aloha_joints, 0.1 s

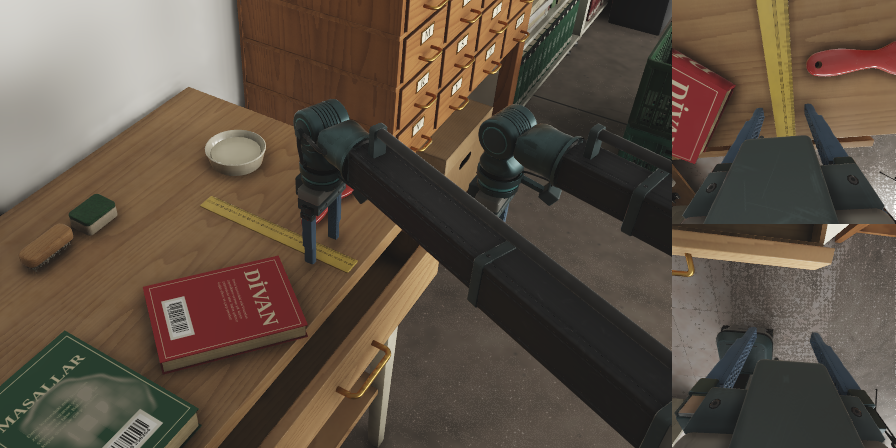R joints 13 91 91 0 -90 -13, 620 -301 883, 0 0 -100, 0 -100 0, 80. L joints -23 234 238 0 -90 23, 855 -167 883, 0 0 -100, 0 -100 0, 60. Torso joints 633. Camera 342 629 1776, 39 -64 -67, -85 -53 1
[-0.397, 0.234, 0.238, 0.000, -1.571, 0.396, 0.75, 0.225, 0.091, 0.091, 0.000, -1.570, -0.224, 1.00, 0.633]

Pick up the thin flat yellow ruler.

[-0.396, 0.234, 0.238, 0.000, -1.571, 0.396, 0.75, 0.224, 0.092, 0.092, 0.000, -1.570, -0.224, 1.00, 0.630]
